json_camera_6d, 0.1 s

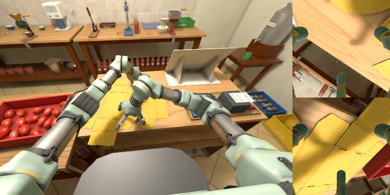R -111 112 576, -43 63 64, -90 -25 -36, 111, tips 0 -64 147, 55 32 147, -55 32 147. L -43 -129 787, 35 19 92, -47 88 0, 111, tips 0 64 147, 55 -32 147, -55 -32 147. Base. Camera 1415, 0 -68 -73
{"right": {"position": [-0.111, 0.112, 0.576], "rotation": [0.068, 0.732, -0.678, -0.899, -0.250, -0.359], "gripper": 0.111, "thumb": [0.000, -0.064, 0.147], "index": [0.055, 0.032, 0.147], "middle": [-0.055, 0.032, 0.147]}, "left": {"position": [-0.043, -0.129, 0.787], "rotation": [0.808, 0.432, -0.401, -0.472, 0.881, -0.003], "gripper": 0.111, "thumb": [0.000, 0.064, 0.147], "index": [0.055, -0.032, 0.147], "middle": [-0.055, -0.032, 0.147]}, "base": [0.000, 0.000, 0.000]}

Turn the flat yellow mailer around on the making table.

{"right": {"position": [-0.120, 0.114, 0.578], "rotation": [0.068, 0.733, -0.677, -0.898, -0.251, -0.361], "gripper": 0.112, "thumb": [0.000, -0.064, 0.147], "index": [0.055, 0.032, 0.146], "middle": [-0.055, 0.032, 0.146]}, "left": {"position": [-0.029, -0.129, 0.791], "rotation": [0.809, 0.433, -0.397, -0.472, 0.882, 0.001], "gripper": 0.111, "thumb": [0.000, 0.064, 0.147], "index": [0.055, -0.032, 0.146], "middle": [-0.055, -0.032, 0.147]}, "base": [0.000, 0.000, 0.000]}
